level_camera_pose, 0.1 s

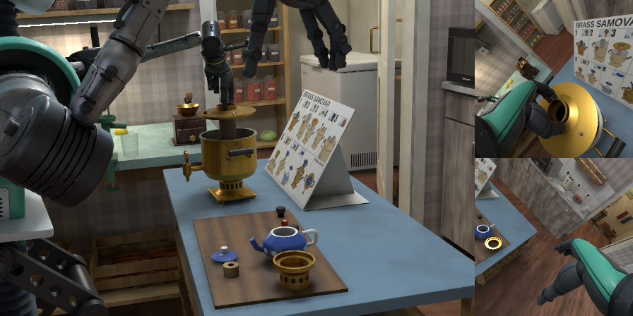R 65 79 752, 0 100 0, 91 -1 42, 96, tips 15 -12 123, 21 106 124, 4 106 125, -13 107 122, -28 104 102. L -45 267 1598, 0 100 0, -11 0 -99, 50, tips 15 -14 124, 24 -79 125, 6 -80 125, -10 -43 56, -22 -41 51. Base. Camera 546, -1 26 97, 100 5 0
R516520438500600500591499542096t500500500i500500500m500500500r500500500l500500500 L489567649500600500489500401050t500500500i500500500m500500500r500500500l500500500 B500500500

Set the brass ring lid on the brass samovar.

L488568650500600500489500401035t502478496i499512498m500510498l501501501
